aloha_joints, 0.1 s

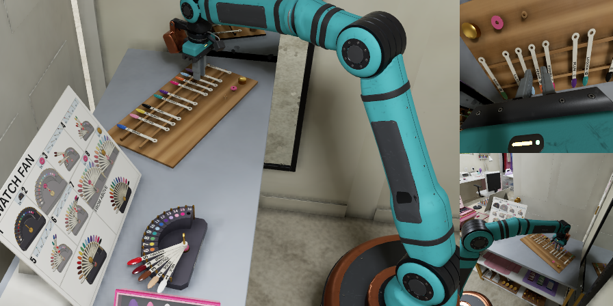R joints 51 26 80 0 74 -14, 593 -655 823, 0 0 -100, 61 79 0, 18. Camera 697 738 1729, -11 -74 -66, -99 12 3
[0.890, 0.450, 1.392, 0.004, 1.296, -0.238, 0.16]

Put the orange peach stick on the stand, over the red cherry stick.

[0.889, 0.451, 1.396, 0.003, 1.290, -0.238, 0.16]
